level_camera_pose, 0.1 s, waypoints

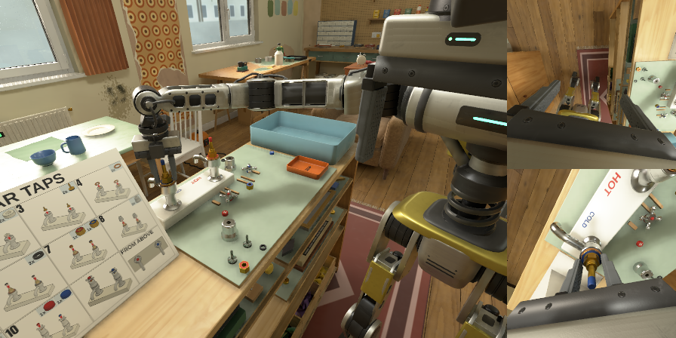R -253 365 608, 0 100 0, 97 0 23, 35. L 152 123 202, 0 100 0, -63 0 78, 110. Base. Camera 513, -2 50 87, 100 4 0
R437591402500600500597500523035 L538531300500600500437500578110 B500500500

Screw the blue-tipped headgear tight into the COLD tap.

R437591402500600500580500560035
